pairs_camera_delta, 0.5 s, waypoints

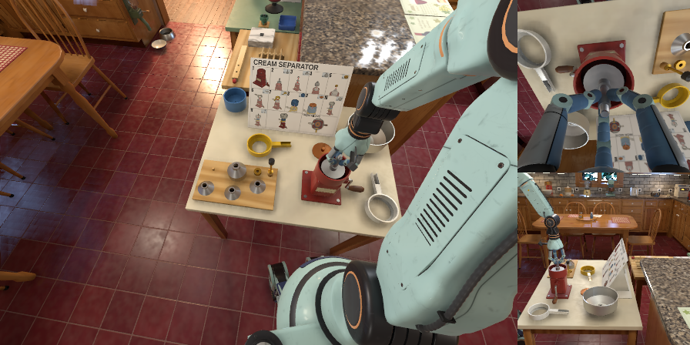R 260 -40 675, -1 45 89, -72 -62 31, 10, tips 0 -12 145, 12 7 145, -12 7 146. Base. Camera 794, 0 -48 -88

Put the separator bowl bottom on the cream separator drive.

position x=+0 y=-1 z=-4 rotation rx=-0.4 ry=+0.0 rz=+0.0 grip=+4 thumb thumb_x=+0 thumb_y=+15 thumb_z=-9 index index_x=-21 index_y=-13 index_z=-15 middle middle_x=+21 middle_y=-13 middle_z=-15
